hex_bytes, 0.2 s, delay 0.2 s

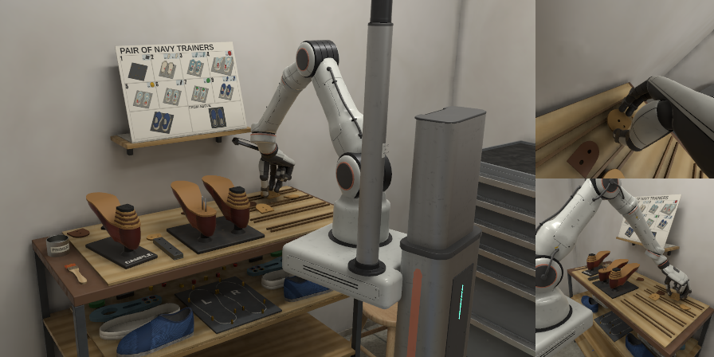R 10 667 2070, -7 99 9, 45 -5 89, 43, tips 22 37 176, 33 101 177, 9 102 179, -14 60 80, -31 59 73. Base. Camera 717, 0 29 96, 100 0 0

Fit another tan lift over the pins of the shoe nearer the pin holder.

7DC67B6ED81C78A5AFCAC800800800800800800800800800800800800800800800800800800
